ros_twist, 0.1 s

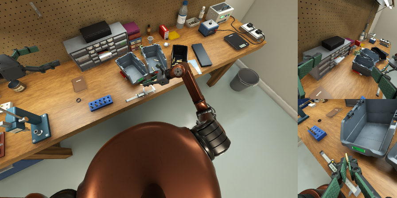R 520 -224 66, 41 64 -65, 80 -59 -7, 8. L 691 192 370, 48 -80 -36, -86 -50 -4, 138. Camera 91 -28 796, 38 -20 -90, -46 -89 0

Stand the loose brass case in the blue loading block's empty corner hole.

right_twist: {linear: {x: -0.025, y: 0.100, z: 0.080}, angular: {x: 0.03, y: 0.50, z: -0.46}}
right_gripper: {position: 0.000}
left_twist: {linear: {x: 0.000, y: 0.000, z: 0.000}, angular: {x: 0.00, y: 0.00, z: 0.00}}
left_gripper: {position: 0.138}
